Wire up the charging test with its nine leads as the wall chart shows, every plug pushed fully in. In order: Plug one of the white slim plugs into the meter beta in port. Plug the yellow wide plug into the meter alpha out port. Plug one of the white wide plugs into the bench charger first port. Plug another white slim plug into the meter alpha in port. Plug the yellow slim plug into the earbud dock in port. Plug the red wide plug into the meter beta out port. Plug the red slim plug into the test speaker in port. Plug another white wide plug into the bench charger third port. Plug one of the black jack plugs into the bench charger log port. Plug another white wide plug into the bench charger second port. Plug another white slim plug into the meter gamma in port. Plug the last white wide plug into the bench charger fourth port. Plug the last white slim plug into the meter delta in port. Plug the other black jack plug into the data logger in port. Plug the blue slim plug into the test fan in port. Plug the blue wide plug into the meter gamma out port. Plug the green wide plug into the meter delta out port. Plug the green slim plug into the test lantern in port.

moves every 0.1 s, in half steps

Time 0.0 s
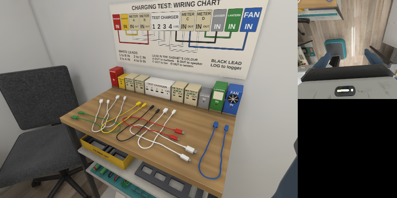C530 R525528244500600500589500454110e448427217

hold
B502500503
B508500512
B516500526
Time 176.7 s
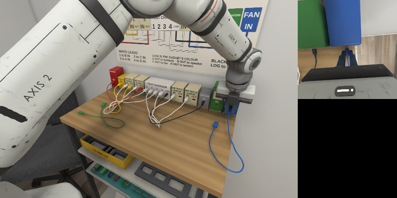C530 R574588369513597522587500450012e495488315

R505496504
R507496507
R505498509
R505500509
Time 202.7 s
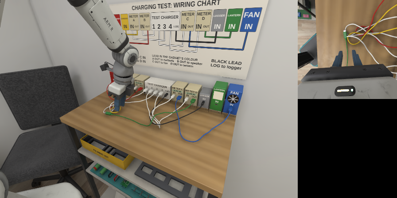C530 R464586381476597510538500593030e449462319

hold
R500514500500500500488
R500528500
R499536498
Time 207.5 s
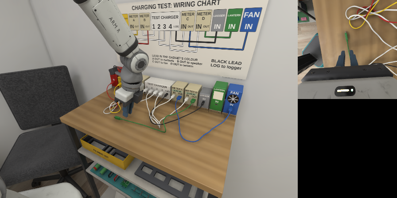C530 R473586371478597513551500586019e452460312

R447492528500504500500
R445498529500506500500
R459502521
R475504513
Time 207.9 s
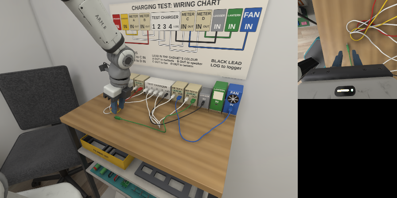C530 R463585376479597514554500584030e447459313

hold
R497502502
hold
R500502500
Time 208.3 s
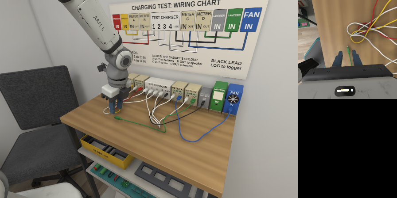C530 R461585377478597514554500584030e447459314

hold
hold
hold
R500498500505498492481
R501498497511494484500
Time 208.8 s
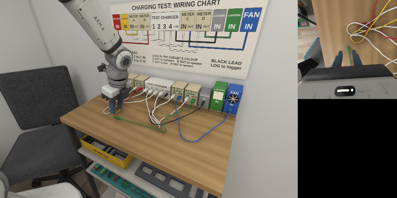C530 R461586377478597514554500584030e446459314

R499500494520488471500
R499502494528486462500
R497504495529488463500
R498508497524492471500
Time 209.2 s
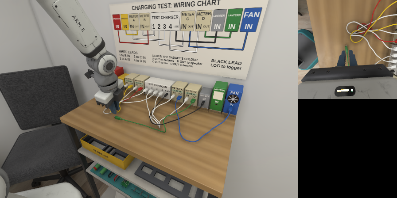C530 R461586376500595530543473586011e440455308

R501520497513496483500
R501528497505498492500
R500530500
R500526500
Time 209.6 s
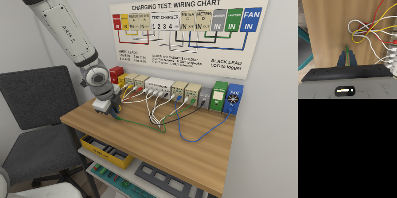C530 R461591376507593536539464585011e440456310

R500518500
R502512499
hold
hold
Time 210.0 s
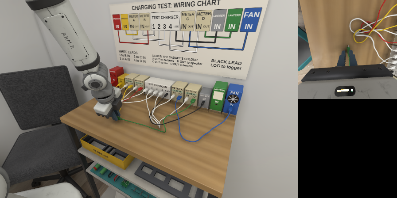C530 R461594375506593536539465585011e441458313

hold
R497502499
R497504499
R497506499
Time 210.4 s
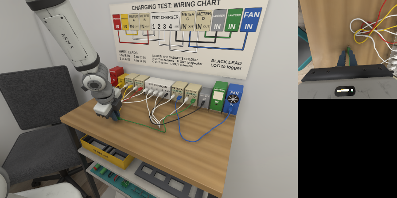C530 R461594375506593536539465585011e441458313

R500506500
R501504502
R500502504
R501500506
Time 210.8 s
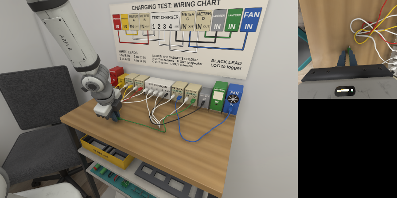C530 R461595376507593536539464585011e442458314

R503500508
R503500508
R503502508
R504502507
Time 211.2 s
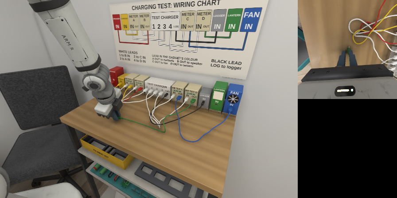C530 R461595377507593536539464585011e442458315

R504502507
hold
R501504506
R501508506
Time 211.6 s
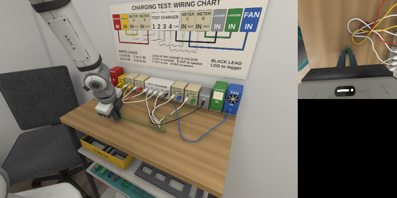C530 R462595377507593536539464585011e442459315

R503512505
hold
R501512506
R501512509498500504500
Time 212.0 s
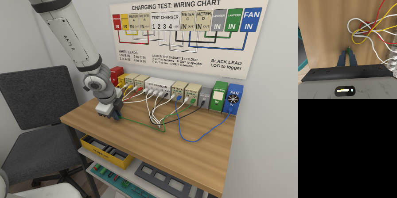C530 R462595378507593536538464585011e442459316

R500512507494498506500
R500512507491498508500
R501514506486498508500
R501514506485500509500
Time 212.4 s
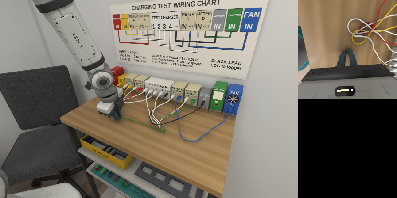C530 R462595378504594534539468586011e443459316

R501516506484500512500
R500516504483500515500
R500518504482498516500
R500518504481498514500
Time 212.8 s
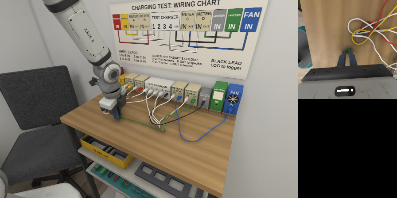C530 R462594378495597522541481589011e445460318

R500520504482498513500
hold
hold
R500524504498500501504
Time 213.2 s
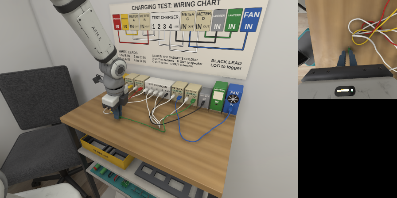C530 R462594378490598515541490591011e446462320

R503532508
R504540510
hold
hold
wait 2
